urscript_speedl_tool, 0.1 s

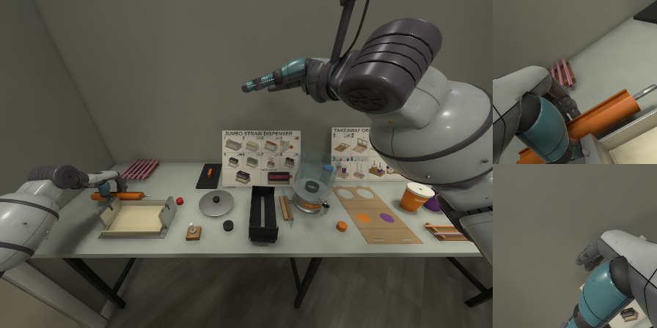R 41 52 453, -86 25 45, 47 3 88, 119, tips 21 -14 152, 30 130 154, 6 130 155. L -588 524 561, 0 99 13, 0 13 -99, 33, tips 21 -31 153, 30 -84 154, 6 -85 154. Base. Camera 587, 0 54 84, 100 0 0

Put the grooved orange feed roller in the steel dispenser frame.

speedl(in_tool([0.000, 0.000, 0.000, 0.00, 0.00, 0.00]), a=5) # right
rq_move(0) # right
set_thumb([0.000, 0.000, 0.000]) # right
set_index([0.000, 0.000, 0.000]) # right
set_middle([0.000, 0.000, 0.000]) # right
speedl(in_tool([0.065, -0.020, -0.243, 0.01, 0.09, -0.01]), a=5) # left
rq_move(216) # left
set_thumb([0.000, -0.038, -0.010]) # left
set_index([0.004, 0.018, -0.010]) # left
set_middle([-0.002, 0.021, 0.002]) # left
set_base([0.000, 0.000, 0.00])
